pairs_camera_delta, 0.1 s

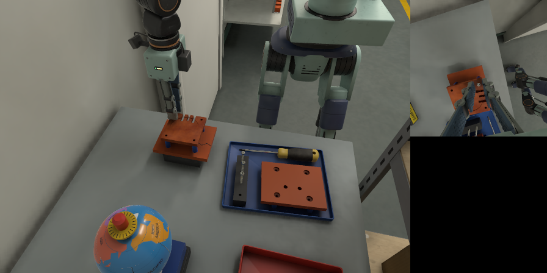R -80 -73 695, 2 67 74, 25 -73 64, 21. Base. Camera 589, -3 -66 -75

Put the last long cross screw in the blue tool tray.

position x=+0 y=+3 z=+3 rotation rx=+0.0 ry=+0.0 rz=-0.1 | base forward=+0 left=+0 turn_left=+0.0
